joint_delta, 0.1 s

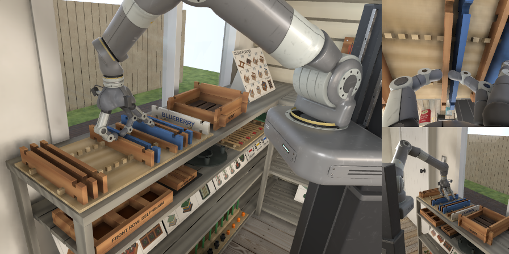R joints -21 57 -58 98 33 68 56, 589 -198 60, -4 -4 -100, -64 -77 5, 12, tips 0 -19 158, 30 124 157, 0 16 160, -30 124 158. Torso joints 790. Base. Camera 434 618 448, -9 -92 -39, -100 7 6

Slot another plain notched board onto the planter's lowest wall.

R500500500500500500500495t500504500i500499500m500495500r500501500 B500500500
